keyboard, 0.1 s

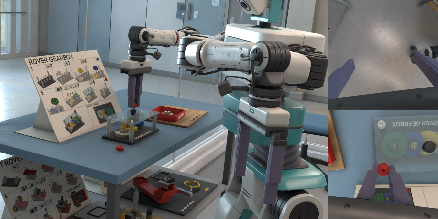R -83 406 1757, 0 100 0, -57 0 -82, 23. L 211 358 911, 0 100 0, -26 0 96, 128. Base. Camera 1351, 2 23 97, 100 -8 0

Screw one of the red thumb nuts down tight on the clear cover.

R> e13 x23
